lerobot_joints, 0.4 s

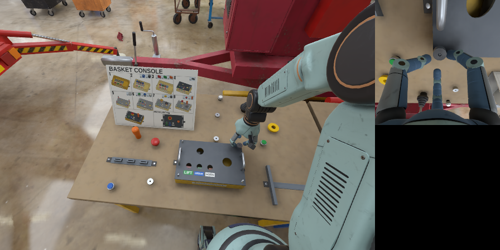R joints -2 25 120 -1 30 -59, 412 17 80, 0 0 -100, 48 88 0, 35, tips 0 -23 146, 29 11 148, -20 11 146. Torso joints 309. Base. Camera 39 218 701, 57 5 -82, 10 -100 0
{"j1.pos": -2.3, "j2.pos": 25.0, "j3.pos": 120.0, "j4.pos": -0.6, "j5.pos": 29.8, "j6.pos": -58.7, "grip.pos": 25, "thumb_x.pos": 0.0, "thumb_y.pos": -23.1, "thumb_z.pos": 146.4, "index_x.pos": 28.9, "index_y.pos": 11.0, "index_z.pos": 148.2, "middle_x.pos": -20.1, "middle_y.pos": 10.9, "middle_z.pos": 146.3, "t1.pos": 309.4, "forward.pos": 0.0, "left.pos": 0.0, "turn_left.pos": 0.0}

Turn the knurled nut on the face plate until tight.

{"j1.pos": -5.9, "j2.pos": 22.4, "j3.pos": 125.7, "j4.pos": -1.7, "j5.pos": 26.5, "j6.pos": -54.0, "grip.pos": 21, "thumb_x.pos": 0.0, "thumb_y.pos": -22.4, "thumb_z.pos": 145.8, "index_x.pos": 19.6, "index_y.pos": 12.4, "index_z.pos": 146.7, "middle_x.pos": -20.1, "middle_y.pos": 11.4, "middle_z.pos": 146.4, "t1.pos": 309.5, "forward.pos": 0.5, "left.pos": 0.0, "turn_left.pos": 0.0}
